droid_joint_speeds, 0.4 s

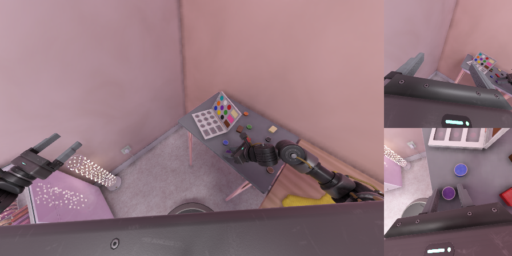R joints 12 48 -33 125 -52 -41 -108, 433 -222 22, 49 41 -77, 64 -77 0, 44. L joints -27 30 56 132 -54 9 -116, 391 435 255, 91 -41 -7, -40 -91 9, 110. Torso joints 740. Camera 125 -4 648, 61 -3 -79, -6 -100 0

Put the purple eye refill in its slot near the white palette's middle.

[0.00, 0.00, 0.00, 0.00, -0.01, 0.00, 0.01, 0.82, 0.00, 0.00, 0.00, 0.00, 0.00, 0.00, 0.00, 0.00, 0.000]
